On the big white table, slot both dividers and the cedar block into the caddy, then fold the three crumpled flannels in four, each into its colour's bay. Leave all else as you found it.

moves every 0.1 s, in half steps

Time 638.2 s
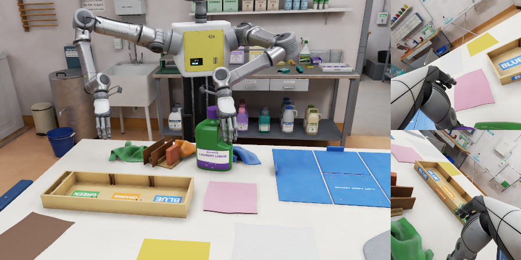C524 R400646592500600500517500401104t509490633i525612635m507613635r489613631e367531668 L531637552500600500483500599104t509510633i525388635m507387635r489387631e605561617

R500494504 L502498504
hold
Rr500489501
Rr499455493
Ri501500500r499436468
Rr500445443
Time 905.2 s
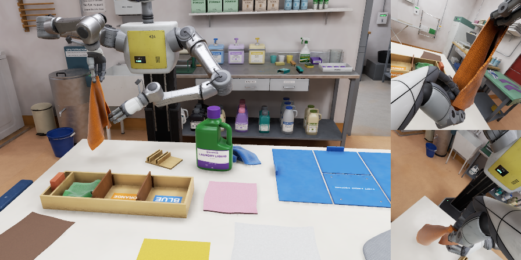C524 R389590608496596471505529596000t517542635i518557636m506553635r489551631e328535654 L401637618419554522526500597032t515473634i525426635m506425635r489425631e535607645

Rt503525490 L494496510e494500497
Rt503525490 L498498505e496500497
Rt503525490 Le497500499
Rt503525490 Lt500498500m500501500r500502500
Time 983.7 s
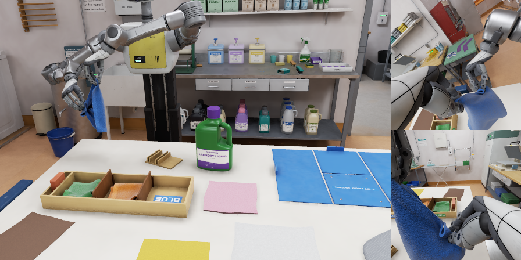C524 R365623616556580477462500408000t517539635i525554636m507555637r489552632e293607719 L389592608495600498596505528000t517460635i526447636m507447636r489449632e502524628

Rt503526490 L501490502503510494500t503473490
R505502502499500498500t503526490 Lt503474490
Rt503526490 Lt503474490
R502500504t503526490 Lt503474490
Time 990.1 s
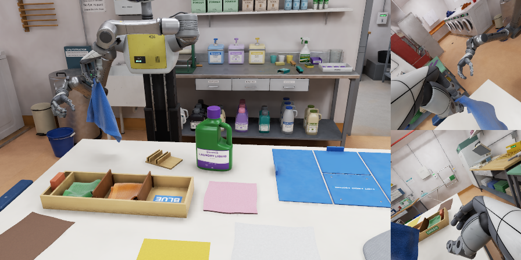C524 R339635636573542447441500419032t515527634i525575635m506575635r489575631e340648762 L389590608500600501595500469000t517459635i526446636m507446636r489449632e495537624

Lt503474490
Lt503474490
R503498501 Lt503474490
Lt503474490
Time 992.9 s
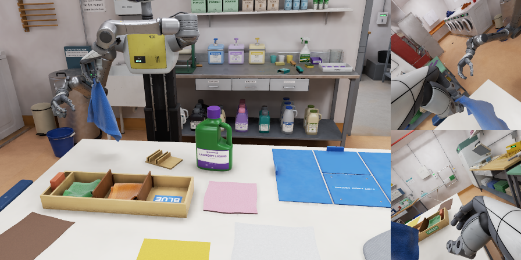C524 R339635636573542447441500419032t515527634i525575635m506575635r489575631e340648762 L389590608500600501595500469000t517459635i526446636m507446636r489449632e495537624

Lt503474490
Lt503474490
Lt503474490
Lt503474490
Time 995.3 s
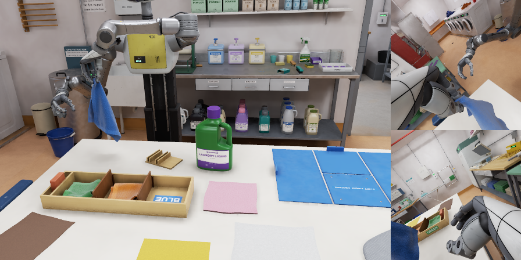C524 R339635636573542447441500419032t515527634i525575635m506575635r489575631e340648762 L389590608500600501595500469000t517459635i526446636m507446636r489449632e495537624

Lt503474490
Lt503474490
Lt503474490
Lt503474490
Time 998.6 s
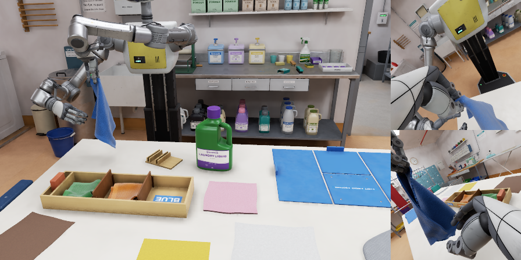C524 R366635614584547527531500405032t515527634i525575635m506575635r489575631e314631710 L389590608500600500512500401000t517459635i526446636m507446636r489449632e461546628

Lt503475490
L505498504t503475490
Lt503475490
Lt503475490
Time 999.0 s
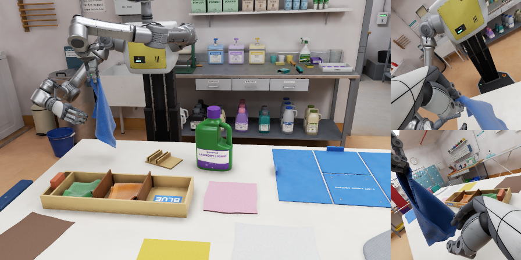C524 R366635614584547527531500405032t515527634i525575635m506575635r489575631e314631710 L389590608500600500512500401000t517459635i526446636m507446636r489449632e461546628

Lt503475490
Lt503475490
Lt503475490
Lt503475490
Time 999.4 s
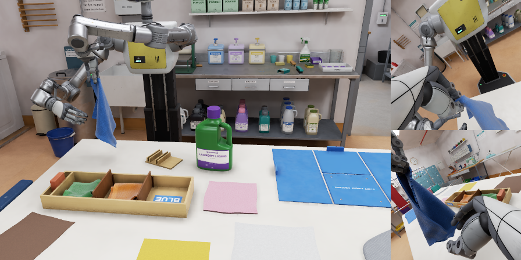C524 R366635614584547527531500405032t515527634i525575635m506575635r489575631e314631710 L389590608500600500512500401000t517459635i526446636m507446636r489449632e461546628

Lt503475490
Lt503475490
Lt503475490
Lt503475490
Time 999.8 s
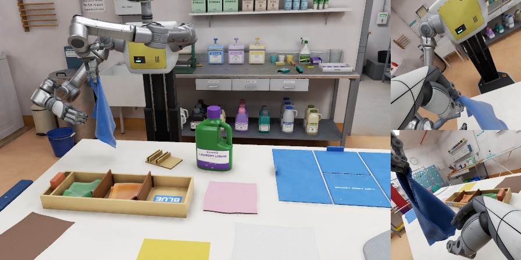C524 R366635614584547527531500405032t515527634i525575635m506575635r489575631e314631710 L389590608500600500512500401000t517459635i526446636m507446636r489449632e461546628

Lt503475490
Lt503475490
Lt503475490
Lt503475490
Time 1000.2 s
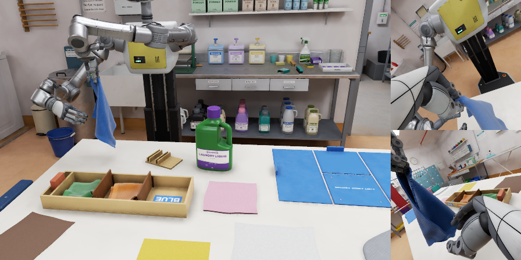C524 R366635614584547527531500405032t515527634i525575635m506575635r489575631e314631710 L389590608500600500512500401000t517459635i526446636m507446636r489449632e461546628

Lt503475490
Lt503475490
Lt503475490
Lt503475490
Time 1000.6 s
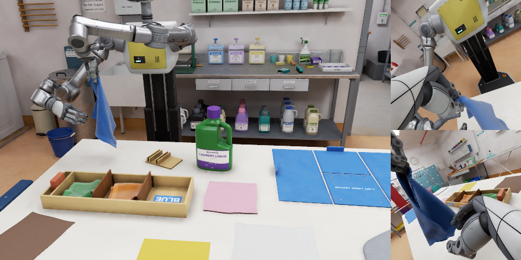C524 R366635614584547527531500405032t515527634i525575635m506575635r489575631e314631710 L389590608500600500512500401000t517459635i526446636m507446636r489449632e461546628

Lt503475490
Lt503475490
Lt503475490
Lt503475490
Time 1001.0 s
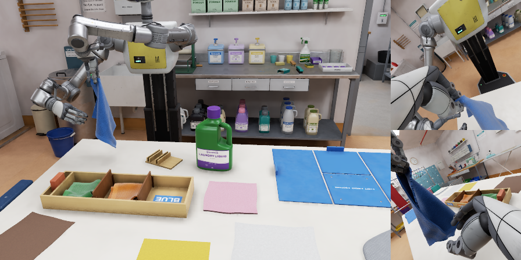C524 R366635614584547527531500405032t515527634i525575635m506575635r489575631e314631710 L389590608500600500512500401000t517459635i526446636m507446636r489449632e461546628

Lt503475490
Lt503475490
Lt503475490
Lt503475490
R505498502 Lt503475490
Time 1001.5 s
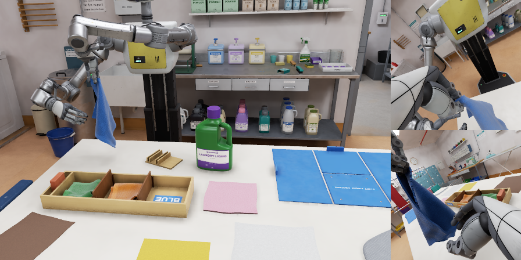C524 R366635614584547527531500405032t515527634i525575635m506575635r489575631e314631710 L389590608500600500512500401000t517459635i526446636m507446636r489449632e461546628

R511498503 Lt503475490
R521498505 Lt503475490
R531498506 Lt503475490
R538498507 Lt503475490
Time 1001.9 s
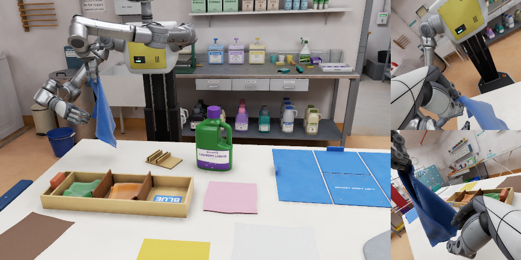C524 R370635614584547527531500405032t515527634i525575635m506575635r489575631e315632710 L389590608500600500512500401000t517459635i526446636m507446636r489449632e461546628

R542498512 Lt503475490
R541498514 Lt503475490
R539498513 Lt503475490
R531498511 Lt503475490
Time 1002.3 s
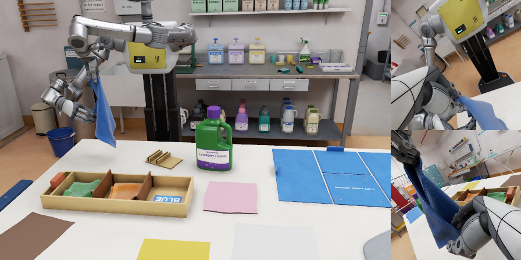C524 R378635617584547527531500405032t515527634i525575635m506575635r489575631e317634712 L389590608500600500512500401000t517459635i526446636m507446636r489449632e461546628

R523498508 Lt503475490
R514498506 Lt503475490
Lt503475490
Lt503475490
Rm500498500r500499500 Lt503475490
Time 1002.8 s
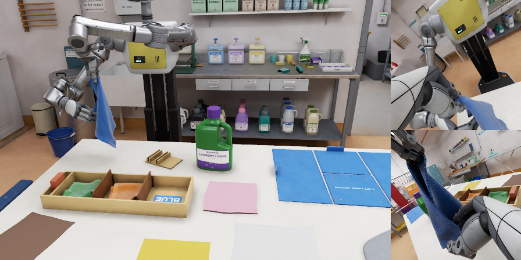C524 R380635617584547527531500405032t515527634i525575635m506575635r489575631e318635712 L389590608500600500512500401000t517459635i526446636m507446636r489449632e461546628

Rt501504500i500496500m500495500r500496500 Lt503475490
Rm500495500 Lt503475490
Ri500496500m500495500r500496500 Lt503475490
Rt500503500i500496500m500495500r500496500 Lt503475490
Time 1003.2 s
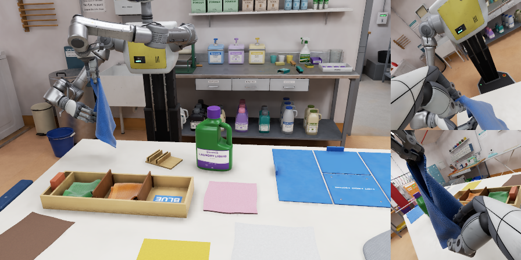C524 R380635617584547527531500405024t515530634i525571635m506570635r489572631e318635712 L389590608500600500512500401000t517459635i526446636m507446636r489449632e461546628

Rt500503501m500495500r500496500 Lt503475490
Ri500496501m500495500r500496500 Lt503475490
Rt501504500i500496500m500495500r500495500 Lt503475490
Rt501506500i500495500m500495500 Lt503475490
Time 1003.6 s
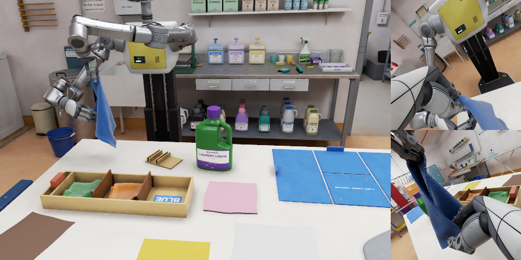C524 R380635617584547527531500405015t516534635i525566636m506564636r489566631e318635712 L389590608500600500512500401000t517459635i526446636m507446636r489449632e461546628

Rt501506500i500494500m500494500r500495500 Lt503475490
Rt501505500i500495500m500494500r500495500 Lt503475490
Rt501505500i500494500m500494500r500495500 Lt503475490
Rt501505500i500494500m500494500r500495500 Lt503475490
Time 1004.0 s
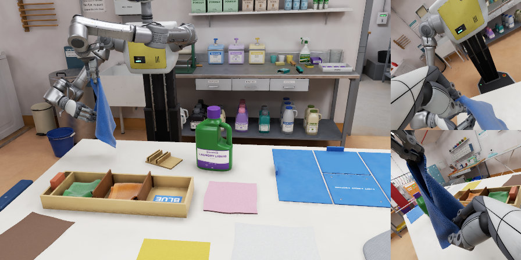C524 R380635617584547527531500405002t517539635i525560636m507557636r489560631e318635712 L389590608500600500512500401000t517459635i526446636m507446636r489449632e461546628

Rt501506500i500494500m500494500r500495500 Lt503475490
Rt501508499i500493499r500495500 Lt503475490
Rt501508498i499495498m500496498r500494500 Lt503475490
Rt502518494i498490496m499492496 Lt503475490
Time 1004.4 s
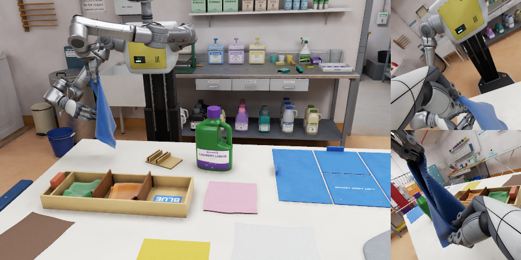C524 R380635617584547527531500405001t516538636i525555636m507555637r489553631e318635712 L389590608500600500512500401000t517459635i526446636m507446636r489449632e461546628

Rt503527491i496487495m499490495 Lt503475490
Rt504530489i496486495m499489495 Lt503475490
Rt504530489 Lt503475490
Rt504529489 Lt503475490
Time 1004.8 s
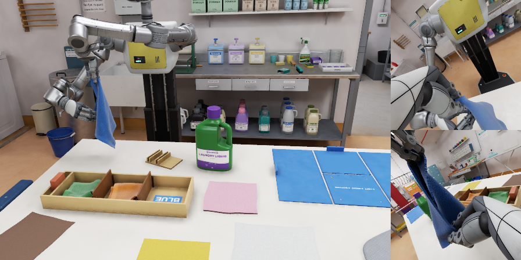C524 R380635617584547527531500405000t517539636i524556636m507555638r489552631e318635712 L389590608500600500512500401000t517459635i526446636m507446636r489449632e461546628

Rt504529489 Lt503475490
R503498501t504529489 Lt503475490
Rt504529489 Lt503475490
Rt504529489 Lt503475490
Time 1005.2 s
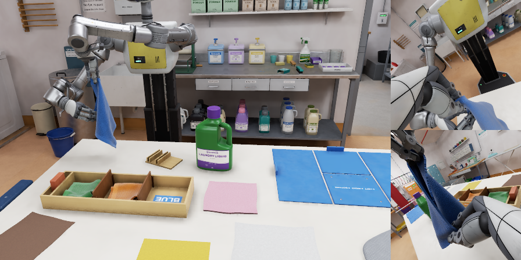C524 R380635617584547527531500405000t517539636i523556636m508555638r489552631e318635712 L389590608500600500512500401000t517459635i526446636m507446636r489449632e461546628

Rt504529489 Lt503475490
R504498500t504529489 Lt503475490
Rt504529489 Lt503475490
Rt504529489 Lt503475490
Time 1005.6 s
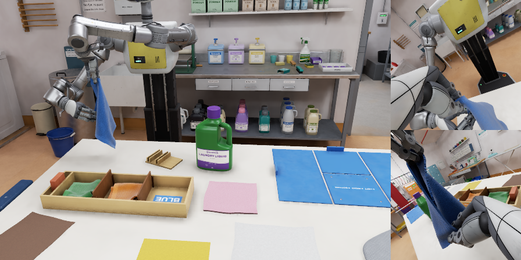C524 R381635617584547527531500405000t517539636i523556636m508555638r489552631e318635712 L389590608500600500512500401000t517459635i526446636m507446636r489449632e461546628

Rt504529489 Lt503475490
Rt504529489 Lt503475490
Rt504529489 Lt503475490
Rt504529489 Lt503475490
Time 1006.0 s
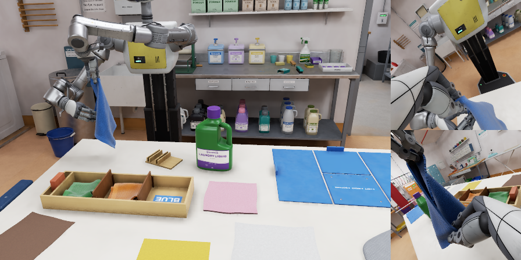C524 R381635617584547527531500405000t517540636i523556636m508555638r489552631e318635712 L389590608500600500512500401000t517459635i526446636m507446636r489449632e461546628

Rt504529489 Lt503475490
Rt504529489 Lt503475490
Rt504529489 Lt503475490
Rt504529489 Lt503475490
Rt504529489 Lt503475490
Rt504529489 Lt503475490
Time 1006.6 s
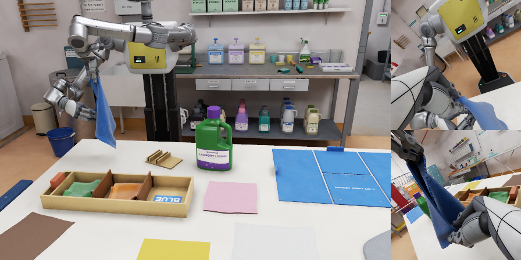C524 R381635617584547527531500405000t517540636i523556636m508555638r489552631e318635712 L389590608500600500512500401000t517459635i526446636m507446636r489449632e461546628

R502494499499500503500t504529489 L505500502498494501500t503475490e499498498
R500490496498500505500t504529489 L506504499498486501500t503475490e509500495
R499486489498500513500t504529489 L511508492500472500500t503475490
R496482484498502517500t504529489 L513514486500460500500t503475490
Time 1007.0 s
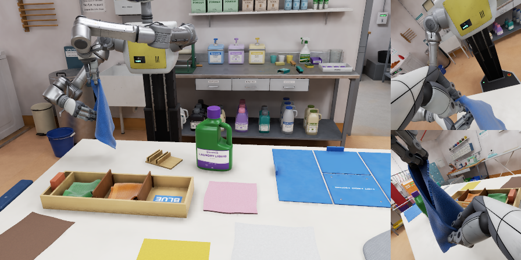C524 R380634615581552527531501405000t517539636i523556636m508555638r489552631e317634710 L390592607501600500526500403000t517459635i526446636m507446636r489449632e464546626

R492476477495502521500t504529489 L517518480501450502500t503475490e555512484
R490474476494502523500t504529489 L518518479501444502500t503475490e561508483
R487476475495502525500t504529489m498489494 L522518477500442500500t503475490e568508487
R485478476495504525500t504529489 L524516476498442501500t503475490e571508489
